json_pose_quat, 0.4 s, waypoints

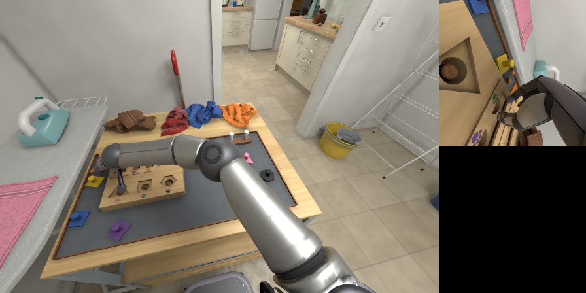R 555 274 911, 48 -9 -87, 24 97 3, 10, tips 13 23 105, 13 56 106, 6 36 61, -8 34 55. Base. Head -12 47. Camera 129 -17 1401, 67 -15 -73, -21 -98 0
{"arm": {"position": [0.555, 0.274, 0.911], "rotation": [0.251, 0.122, 0.960, -0.016], "gripper": 0.010, "thumb": [0.013, 0.023, 0.105], "index": [0.013, 0.056, 0.106], "middle": [0.006, 0.036, 0.061], "ring": [-0.008, 0.034, 0.055]}, "base": [0.000, 0.000, 0.000], "head": [-0.216, 0.816]}

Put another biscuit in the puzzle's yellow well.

{"arm": {"position": [0.555, 0.274, 0.922], "rotation": [0.252, 0.123, 0.960, -0.015], "gripper": 0.015, "thumb": [0.012, 0.018, 0.105], "index": [0.012, 0.061, 0.106], "middle": [0.006, 0.036, 0.062]}, "head": [-0.225, 0.812]}
